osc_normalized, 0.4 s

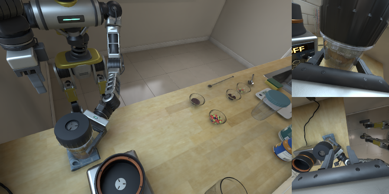R 530 -149 311, 1 -1 -100, -100 -3 -1, 40. L 641 -109 100, 60 -79 -14, -80 -61 0, 86. Camera 929 -54 633, -56 38 -74, 45 89 12

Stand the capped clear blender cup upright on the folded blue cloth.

[0.000, 0.000, 0.000, 0.000, 0.000, 0.000, 0.27, 0.003, -0.001, -0.020, 0.000, 0.000, 0.000, -0.74]
